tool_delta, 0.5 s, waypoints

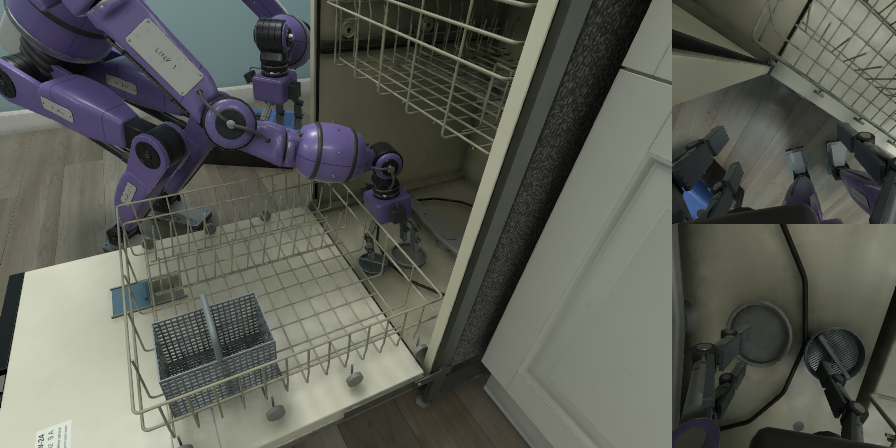R 169 671 762, 18 98 -5, -91 14 -38, 95. L -133 471 960, 0 100 0, -33 0 -94, 128. Camera 855, 3 62 79, 100 -4 0

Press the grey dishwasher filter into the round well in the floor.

R431496492498503533500 L500500500
